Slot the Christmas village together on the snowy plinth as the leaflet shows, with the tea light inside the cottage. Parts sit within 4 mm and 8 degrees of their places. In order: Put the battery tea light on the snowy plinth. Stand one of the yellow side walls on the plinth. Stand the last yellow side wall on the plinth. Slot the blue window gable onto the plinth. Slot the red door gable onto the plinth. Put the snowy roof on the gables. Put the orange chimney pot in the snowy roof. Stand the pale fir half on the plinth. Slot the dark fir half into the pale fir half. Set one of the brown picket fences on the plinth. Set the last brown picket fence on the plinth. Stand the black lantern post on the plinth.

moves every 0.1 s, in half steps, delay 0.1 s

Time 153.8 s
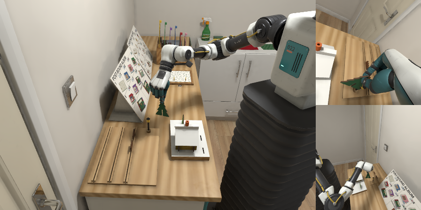C535 R508650480497600493451492413000t517538624i518552626m506545563r490543556l478542551e583616544

B484496458
B492499478
hold
hold
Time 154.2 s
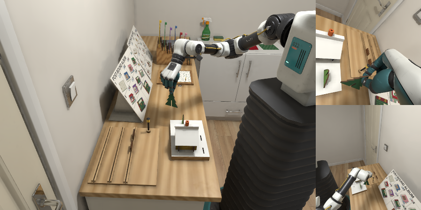C535 R518650495496600493442492419000t517538624i518551626m506545563r490543556l478542551e602618552

hold
hold
hold
hold
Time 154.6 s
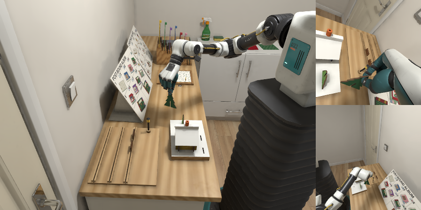C535 R516650494496600493442492419000t517538624i518552626m506545563r490543556l478542551e602617552

hold
hold
hold
hold
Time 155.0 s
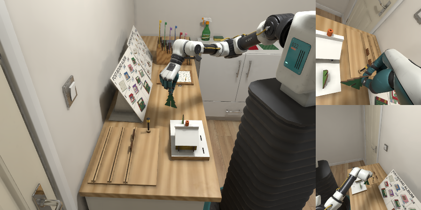C535 R517650495496600493442492419000t517538624i518552626m506545563r490543556l478542551e602617552

R517498485500488500500
R534498472499474501500
R548498463499466501500
R550498462497464500500
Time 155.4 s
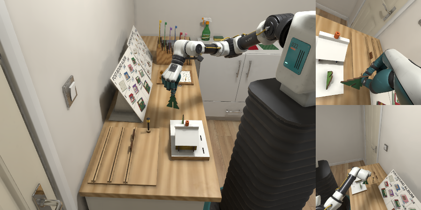C535 R521650491496600492451492413000t517538624i518552626m506545563r490543556l478542551e602617552

R548498460497462500500
R547500462497462500500
R540506466499470499500
R530512474499478499500
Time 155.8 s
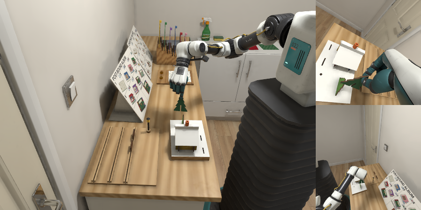C535 R530651485498600490474490404000t517538624i518552626m506545563r490543556l478542551e603617552

R515510484499488499500
hold
hold
R501498499
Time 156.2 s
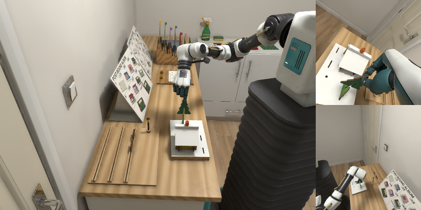C535 R533653482499599490481490402000t517538624i518552626m506545563r490543556l478542551e603621549

hold
hold
R500500497499496501500
R501504496499492504500
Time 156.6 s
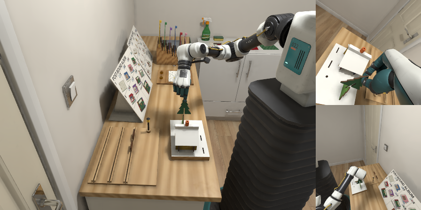C535 R533653482499599490481490402000t517538624i518552626m506545563r490543556l478542551e603621549

R501508496499490504500
R501510496
R500512497
R500512497
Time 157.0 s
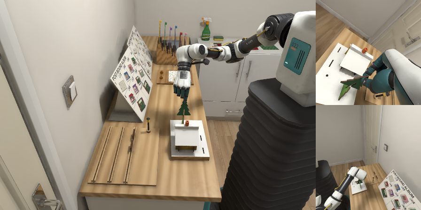C535 R533655482498599489486488402000t517538624i518552626m506545563r490543556l478542551e604622549

R500512497
R500510497
R500510497
R500510497
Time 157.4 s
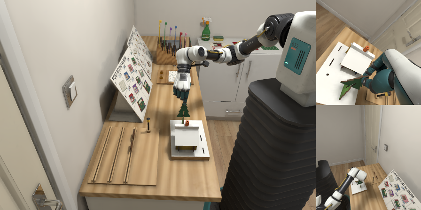C535 R533657482498599489486488402000t517538624i518552626m506545563r490543556l478542551e604624547

R500510497
R501510499
R501510499
R500510497
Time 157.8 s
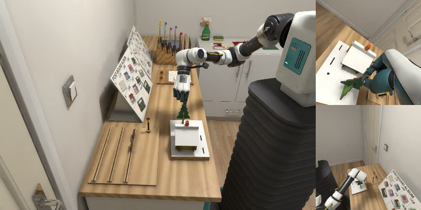C535 R533660482498599489486488402000t517538624i518552626m506545563r490543556l478542551e605626545

R500510497
R500510497
R501510499
R500510497
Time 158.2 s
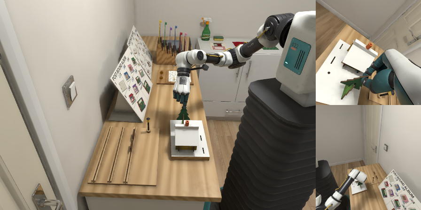C535 R533662482498599489486488402000t517538624i518552626m506545563r490543556l478542551e606628544

R500510497
R500510497
R501510499
R501512499
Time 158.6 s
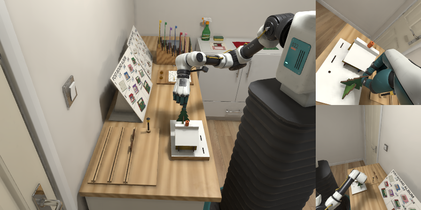C535 R533664482498599489486488402000t517538624i518552626m506545563r490543556l478542551e607629542

R500512497
R500510497
R500510497
R500510497
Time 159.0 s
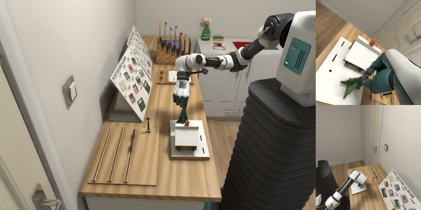C535 R533667482498599489486488402000t517538624i518552626m506545563r490543556l478542551e607631541

R500510497
R500510497
R501510499
R501510499
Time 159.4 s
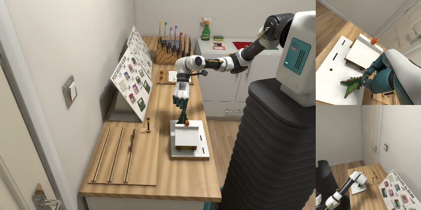C535 R533669482498599489486488402000t517538624i518552626m506545563r490543556l478542551e608633539

R500510500
R499510499
R500510497
R500510497
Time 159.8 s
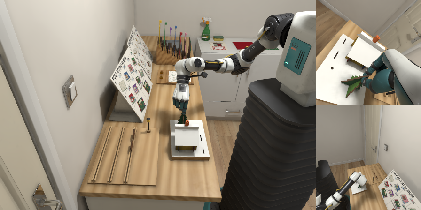C535 R533672482498599489486488402000t517538624i518552626m506545563r490543556l478542551e609634538

R500508497t505515495
hold
R501498499
hold
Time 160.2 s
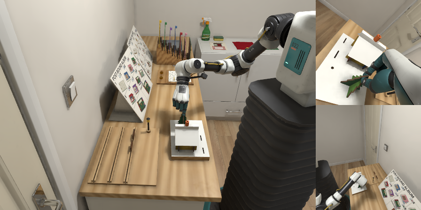C535 R533673482498599489486488402000t518538624i518552626m506545563r490543556l478542551e609635537

hold
R500498497
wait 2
Rt503512496i501487495
Rt501505498i500495498
Rt500499500i500501500
Rt500497500i500503500
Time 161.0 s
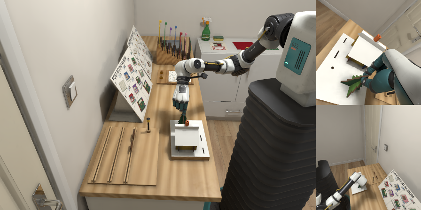C535 R533673482498599489486488402000t518538624i519552626m506545563r490543556l478542551e609635537

Rt500495500i500504500
Rt499492500i498510499m500499504r500500503l501498502
Rt498494500m500499506r500499504l500499503
Rt498498500i497506500r500498507l501498506
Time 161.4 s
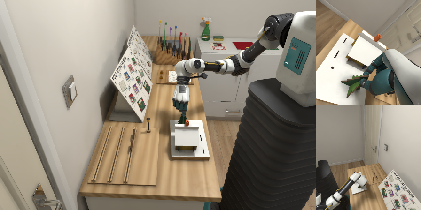C535 R533673482498599489486488402003t517533624i518557626m506545563r490542556l478541551e609635537

R500496497i499502500m500500504l500500504
R500476497i499500500r500500504l500500502
R500450497m500500502r500500502l500500502
R487440488498510496500m500500502r500500502
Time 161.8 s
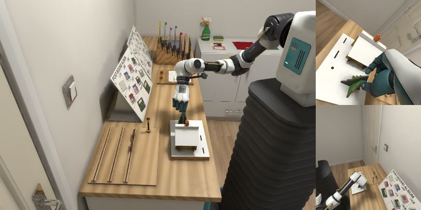C535 R533672482498599489486488402008t515531624i516563625m506544569r490541563l478540557e609634538

R470450477498522490500m500500502
R455470466497532486500m500500502r500500502l501500501
R449486463497534486500m500500502
R449498463497536486500m500500502
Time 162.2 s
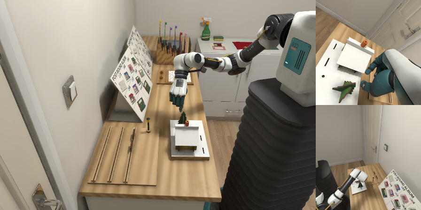C535 R528663479501599487474488404008t515531624i516563625m506543571r490541565l478540558e604634535

R449504466495538485500m500500502l500499501
R449506469495538485500
R448506473494536486500
R448508476493536488500
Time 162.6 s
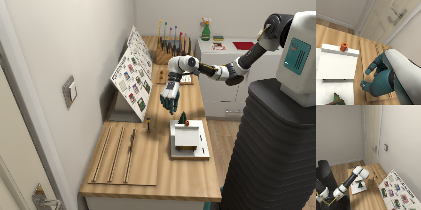C535 R518664472508598483450489414007t515531624i515563625m506543574r490541566l478539559e598641521

R448510479493536488500
R450510483491536489500
R449512487491536489500
R447514492490538490500
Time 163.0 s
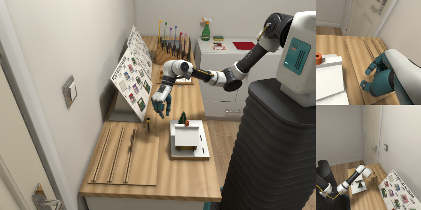C535 R508666468512596475430491429007t515531624i515563625m506543574r490541566l478539559e593643511

R447514495490538490500
R448514497488538492500
R448514503488536492500
R448518506487536493500
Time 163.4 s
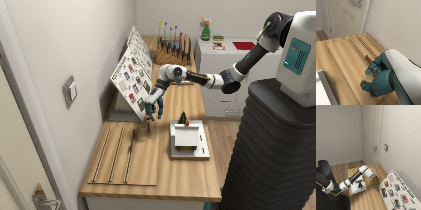C535 R498669467512593465414492449007t515531624i515563625m506543574r490541566l478539559e590643506

R448520509487538493500
R448522512486538495500
R447522513486536495500
R447524516486536498500
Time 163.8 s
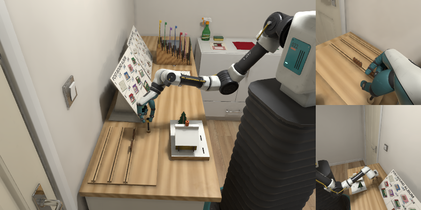C535 R487673468507589454404493472007t515531624i515563625m506543574r490541566l478539559e586642503

R447530519486538498500
R455534516487532499500
R464538512490526499500
R478528506494516500500
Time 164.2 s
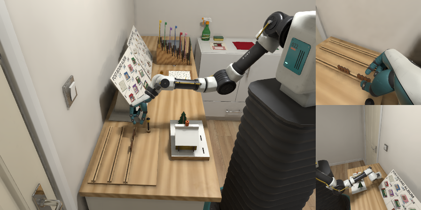C535 R476679471497583445400494496007t515531624i515563625m506543574r490541566l478539559e582640500

hold
hold
hold
hold
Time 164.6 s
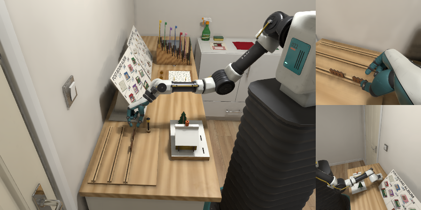C535 R473683472494582443400494503007t515531624i515563625m506543574r490541566l478539559e581639499

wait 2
R503496500
hold
R504494501500502500500
hold
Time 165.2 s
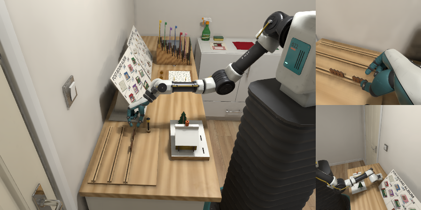C535 R473683472493582443400494503007t515531624i515563625m506543574r490541566l478539559e581639499

hold
hold
R497508497500500494500
R491516497498500490500
R491518497
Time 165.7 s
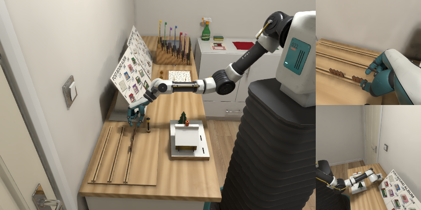C535 R473683473494582443400495504007t515531624i515563625m506543574r490541566l478539559e581639499

R497516497
R503518497
R504520498
R504518498
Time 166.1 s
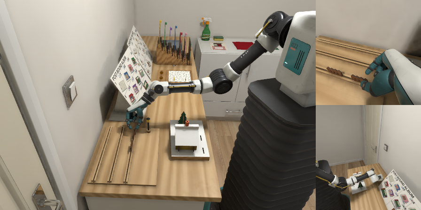C535 R472688472497582442400499504007t515531624i515563625m506543574r490541566l478539559e577637497

R503514500
R501506499
hold
hold
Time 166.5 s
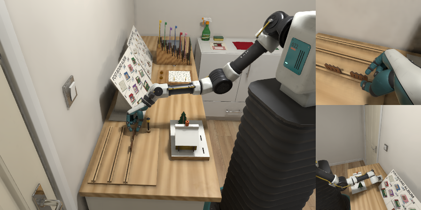C535 R472691473497582442400499504007t515531624i515563625m506543574r490541566l478539559e577637497

hold
Rt499505500i500496500
hold
Rt500505500i501495500
Rt500505500i500495500
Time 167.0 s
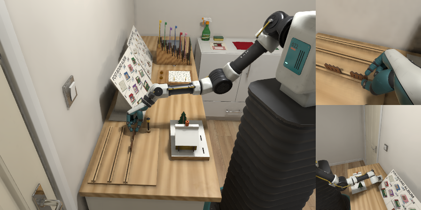C535 R472691472497582443400499504002t515535624i516560625m506543574r490541566l478539559e577637496

Rt500505500i500495500
Ri500495500
Rt500505500i501495500
Rt501503499i501496499
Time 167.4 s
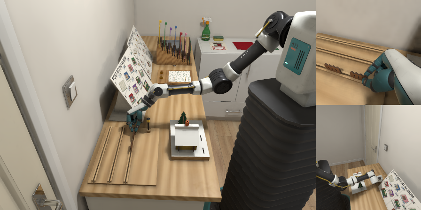C535 R472691472497582443400499504000t515539625i516555626m506543574r490541566l478539559e577637496

Rt501508497i501492497m500500498r500500498l501501498
Rt501513494i502488494m500500497r500500497
R507484498t501513495i502488495m500500497l501501497
R514460500t501514495i502487495m500500497r500500497
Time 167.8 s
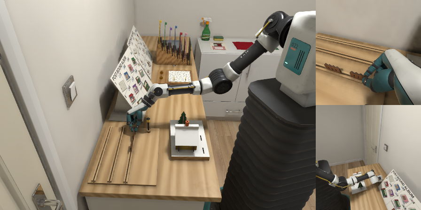C535 R472691472497582443400499504000t515540624i516554625m506543572r490541564l479540558e577637496

R530432503t501513496m500500497r500500497l500500498
R548414507m500500497l500500498
R563404509m500500497r500500497l500500498
R568402509
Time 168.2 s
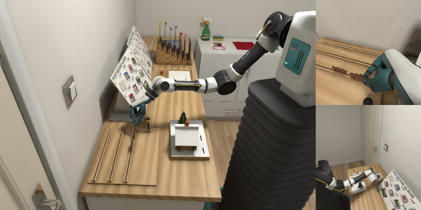C535 R478679473496582443400498504000t514541624i516554626m507544568r490541561l479540555e583640500

R561412508m500500497r500501497l500501498
R548428504
R531452502m500500497r500501497l500501498
R517476499
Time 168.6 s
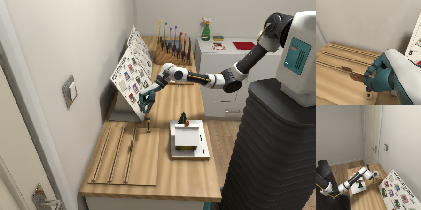C535 R489664475496582443400498504000t514541624i516554626m507544565r490541558l478541553e593643509

hold
Rt502512496m500501499r500501499l500501499
hold
B500501499
B500509494
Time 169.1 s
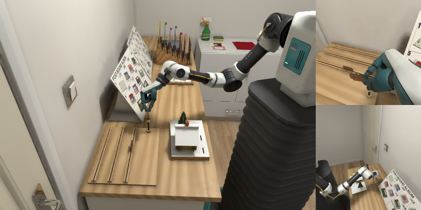C535 R490662475497582443400499504000t514541624i516554626m507545563r490542556l478542551e594643511

B501523485
B502539474
B503550467
B503555464
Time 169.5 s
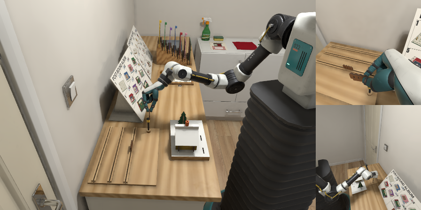C535 R492662474495581442400499508000t514541624i516554626m507545563r490542556l478542551e598643504

B502551467
B502540473
B501524484
hold
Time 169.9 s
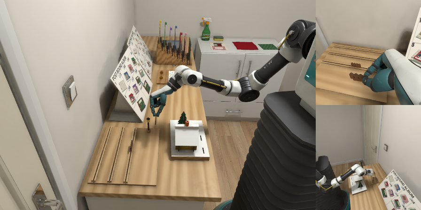C535 R500661464489582444401498517000t514541624i516554626m507545563r490542556l478542551e608643488

hold
hold
Rt503513495r500501499
hold
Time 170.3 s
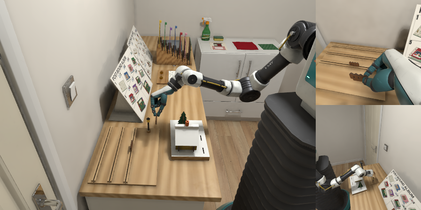C535 R500663467489582443402499518000t514541624i516554626m507545563r490542556l478542551e609643487

hold
hold
hold
hold
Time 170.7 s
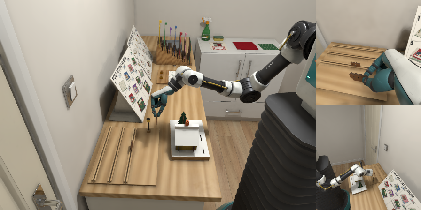C535 R500662465489582444402498518000t515541624i516554626m507545563r490543556l478542551e609643486

R523496508
R547492514
R577492523
R593492530
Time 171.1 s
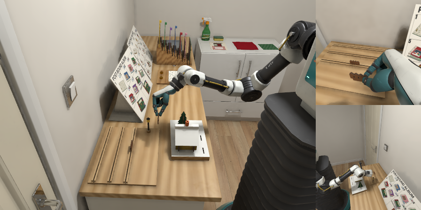C535 R504662467489582444402499518000t515541624i516554626m507545563r490543556l478542551e612643490

R604496532
R604500529
R606506525
R605514519
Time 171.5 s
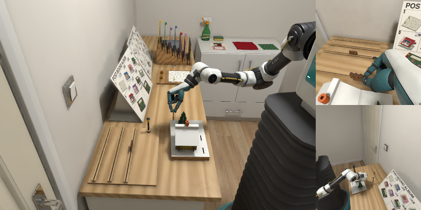C535 R523661473488582444402498518000t515541624i516554626m507545563r490543556l478542551e632636509

R604524512
R599534505
R590550491
R577564479
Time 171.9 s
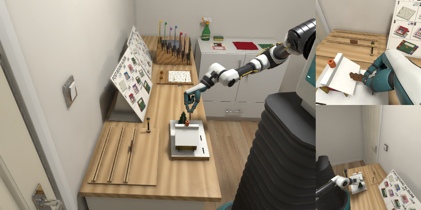C535 R543666477488582444402498518000t515541624i516554626m507545563r490543556l478542551e648617527

R553576464
R530578457500500500500
R508566456
R499550463
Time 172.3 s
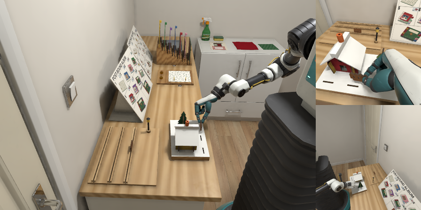C535 R554679472488581443402498518000t515541624i516554626m507545563r490543556l478542551e661628513

R495528479
hold
hold
hold
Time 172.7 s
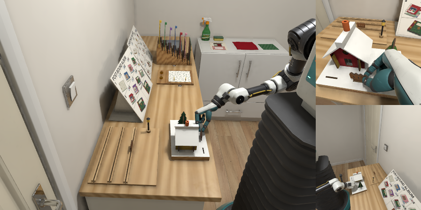C535 R554687467488582443402498518000t515541624i516554626m507545563r490543556l478542551e663636501

hold
hold
hold
R496498496
hold
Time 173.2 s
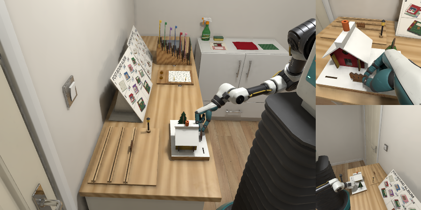C535 R554686467488582443402498518000t515541624i516554626m507545563r490543556l478542551e663636501

Rt503512496
hold
hold
R500500497496496502500
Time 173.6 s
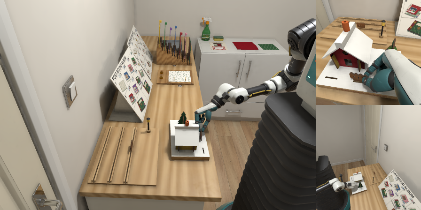C535 R554686467488582443402498518000t515541624i516554626m507545563r490543556l478542551e663636501

R500504500487492502500
R501506501484490502500
R499506501
R499504499
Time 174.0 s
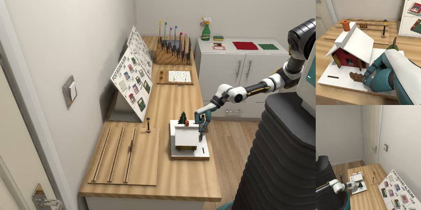C535 R554687467490578438401498514000t515540624i516554626m507545563r490543556l478542551e661634505

hold
R500500497
R499500499
R499502499
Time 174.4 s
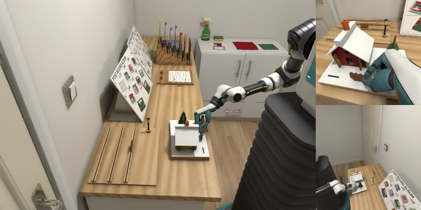C535 R554688467490577437401498513000t515540624i516554626m507545563r490543556l478542551e661634506

R499502499
R499502499501500501500
R498502496503500500500
R498504496506500500500
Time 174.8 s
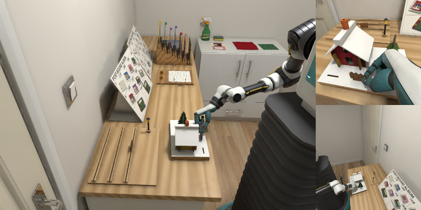C535 R554689467490577437401498513000t515540624i516554626m507545563r490543556l478542551e661634506

R499498499500500500500
R500496497500500500500
hold
hold
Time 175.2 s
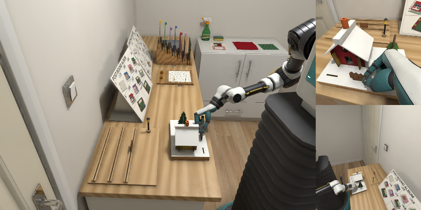C535 R554689467490578438401498513000t515540624i516554626m507545563r490543556l478542551e661634505

R497498497
hold
hold
R498498496501498501500
